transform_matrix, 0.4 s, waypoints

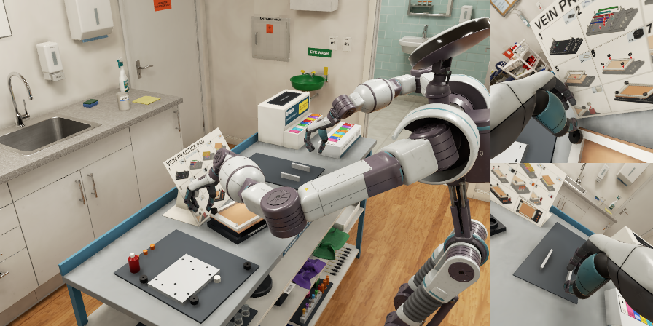R 599 -279 164, 0 1 -100, 100 -5 0, 24, tips 21 35 153, 30 80 155, 6 80 154. L 837 308 89, 0 0 -100, -92 -39 1, 30, tips 18 -36 152, 34 -86 154, 9 -86 155. Base. Camera -115 1494 1023, 48 -76 -44, -85 -52 -3
right matrix: 0.048 0.999 -0.003 0.599 0.999 -0.048 0.006 -0.279 0.006 -0.003 -1.000 0.164; gripper: 0.024; thumb: 0.021 0.035 0.153; index: 0.030 0.080 0.155; middle: 0.006 0.080 0.154
left matrix: 0.390 -0.921 -0.005 0.837 -0.921 -0.390 -0.005 0.308 0.002 0.006 -1.000 0.089; gripper: 0.030; thumb: 0.018 -0.036 0.152; index: 0.034 -0.086 0.154; middle: 0.009 -0.086 0.155
base: 0.000 0.000 0.000

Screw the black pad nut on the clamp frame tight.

right matrix: 0.058 0.998 -0.006 0.598 0.998 -0.058 0.007 -0.280 0.007 -0.006 -1.000 0.164; gripper: 0.025
left matrix: 0.401 -0.916 -0.003 0.804 -0.916 -0.401 0.000 0.294 -0.001 0.003 -1.000 0.087; gripper: 0.036; thumb: 0.024 -0.029 0.153; middle: 0.009 -0.086 0.154
